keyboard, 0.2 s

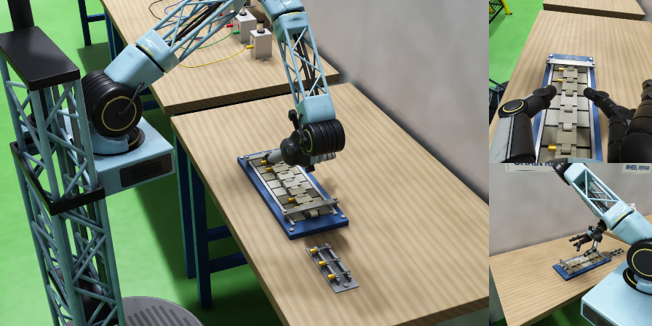R 98 1026 1597, -26 65 72, 93 -3 36, 50, tips 0 -38 176, 30 124 157, 0 35 178, -30 123 159. Base. Camera 1138, -1 55 84, 100 2 0

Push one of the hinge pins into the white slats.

> x1 ring 0 1 -1 B -4 0 0.0
